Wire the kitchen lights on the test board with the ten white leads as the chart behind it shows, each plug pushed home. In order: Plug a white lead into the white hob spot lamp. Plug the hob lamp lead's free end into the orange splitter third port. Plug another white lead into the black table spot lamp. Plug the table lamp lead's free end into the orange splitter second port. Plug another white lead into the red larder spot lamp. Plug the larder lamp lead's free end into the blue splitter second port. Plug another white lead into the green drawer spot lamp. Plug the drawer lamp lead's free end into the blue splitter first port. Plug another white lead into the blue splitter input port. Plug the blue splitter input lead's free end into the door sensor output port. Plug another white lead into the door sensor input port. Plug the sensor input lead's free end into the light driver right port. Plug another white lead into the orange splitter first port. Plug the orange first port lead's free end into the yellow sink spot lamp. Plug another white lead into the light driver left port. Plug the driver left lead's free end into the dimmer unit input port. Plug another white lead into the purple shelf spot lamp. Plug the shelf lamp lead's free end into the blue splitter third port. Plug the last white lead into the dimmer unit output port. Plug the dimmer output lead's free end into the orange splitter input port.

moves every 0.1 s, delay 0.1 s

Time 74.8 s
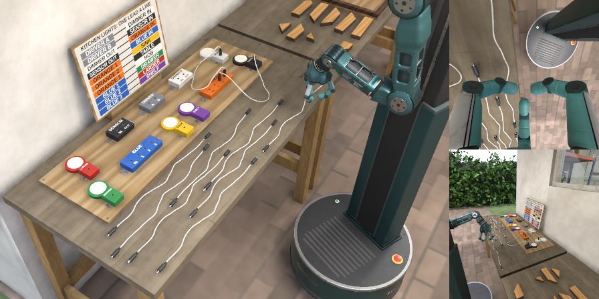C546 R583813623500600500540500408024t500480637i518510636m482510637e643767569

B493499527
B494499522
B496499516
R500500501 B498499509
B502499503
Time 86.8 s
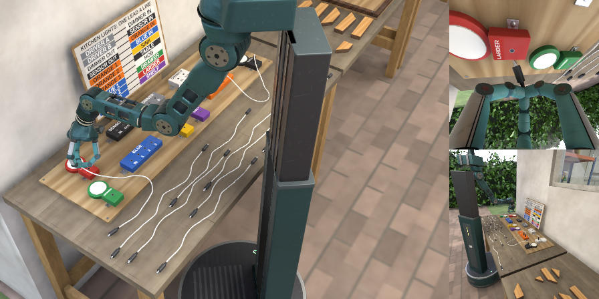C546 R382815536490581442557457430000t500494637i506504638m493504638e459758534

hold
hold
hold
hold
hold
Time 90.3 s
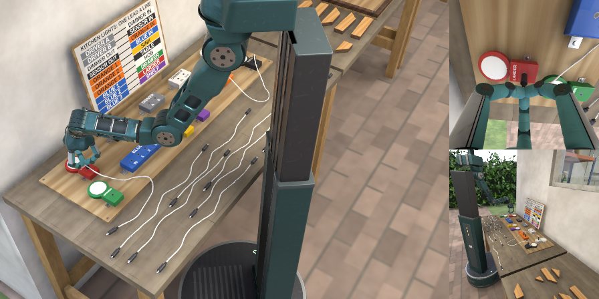C546 R382819545498600498555499416000t500494636i506504637m493504638e458759523

R503510501500500499500
R503512501
R503516501
R504519500t500524477
R504518500
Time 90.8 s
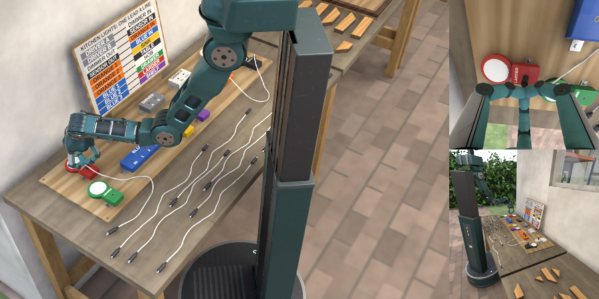C546 R382821545498600501555502416000t500495636i506504637m493504637e458758523

Ri470483462
hold
hold
R502507500t500521481i472484467m527484467
R501500500t500508491i485492483m514492483
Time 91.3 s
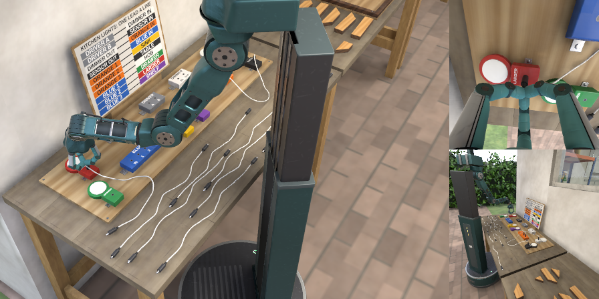C546 R382821545498600501554502416000t500495636i506504637m493504637e458758523

R500499500t500491499i504502496m496502496
R499499500t500485501i511507499m489506499
Rt500484502i512507501m488507501
R501497499t500491502i511507502
R504489496t500498500i504502501m496502501
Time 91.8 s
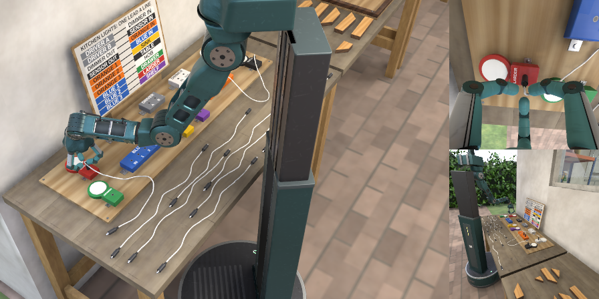C546 R383820545500600500554500416022t500479636i516510636m484509636e458759523

R506481492500504500500t500501500
R509483486500519500500i498499500m501499500
R513490482499534500500
R515495480499541503500
R517498479498543506500
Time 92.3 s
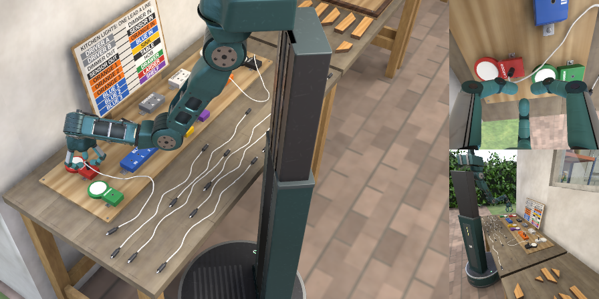C546 R388813539498600500523500403024t500479636i518510636m482510636e459759520

R519500478495541512500
R519500478492537519500
R519501479488535522500
R518501481484534522500
R515501483482534519500
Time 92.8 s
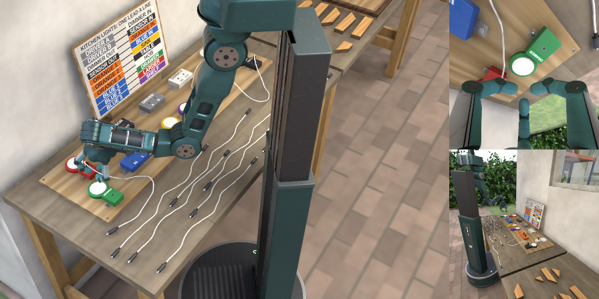C546 R397813527466594495455480413024t500479636i518510636m483510636e471764517

R513501485481535516500
R511501486480536512500
R511501486478537508500
R510501487477537505500
R509500488478537503500
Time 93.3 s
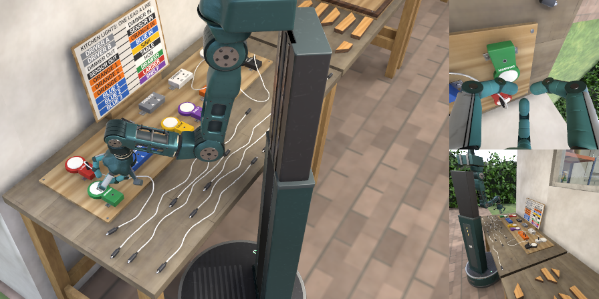C546 R403813517440580497422440480024t500479636i518510636m483510636e489769518

R509500488478537500500
R509500487477537498500
R509500487477537496500
R509500486477537494500
R510502486478536490500
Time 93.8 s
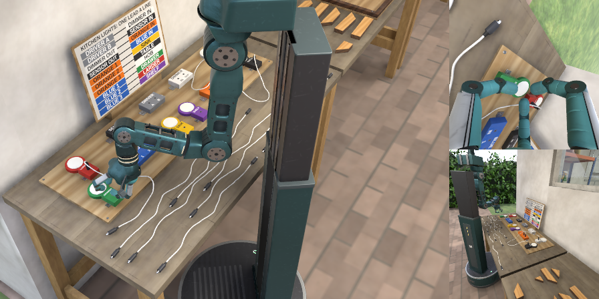C546 R408813511443582504430449551024t500479636i518510636m483510636e493769518

R511503485479535486500
R511504484481534482500
R511506483483533479500
R511510482487534477500
R512514481490535477500
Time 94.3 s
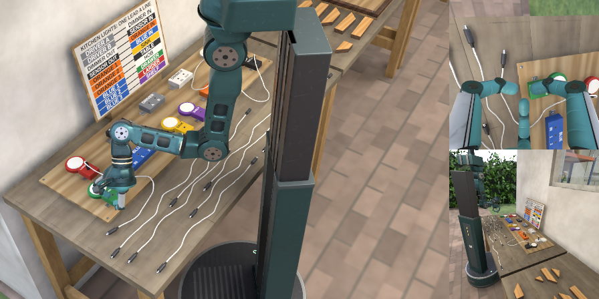C546 R415815502474597502472491596024t500479636i518510636m483510636e491769518

R512517483494535481500
R510517487497534487500
R507513492499527494500
R504508496500517499500
R502504498500508500500
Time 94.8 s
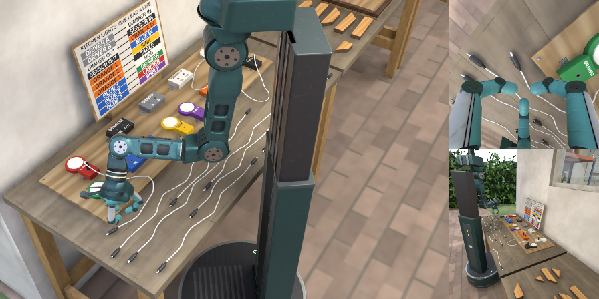C546 R420823495500600500529500596024t500479636i518510636m483510636e490769518

hold
hold
R498509498500500500500
R497519497500502500500
R496526496500503500500
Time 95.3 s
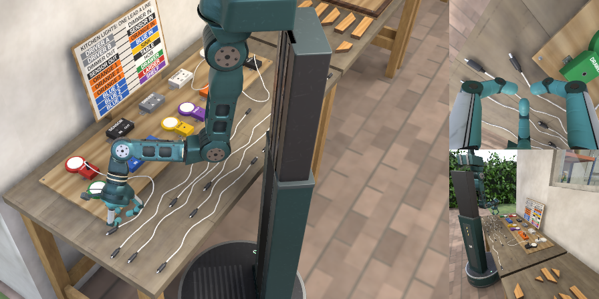C546 R420827494500600500533500594024t500479636i518510636m483510636e492769517

R497527497
R498520498
R500512499
R500506500
hold
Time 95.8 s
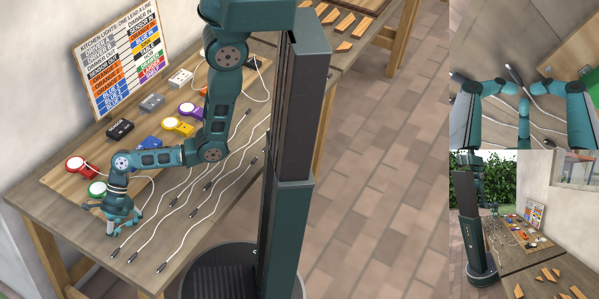C546 R418837493499600500535500594023t500479636i517510635m483510636e490769517

hold
R501504500499501499500t500502500i499499501m502499500
Rt500505500i497498501m504498500
R501505500
Rt500504500i497498501m504498500
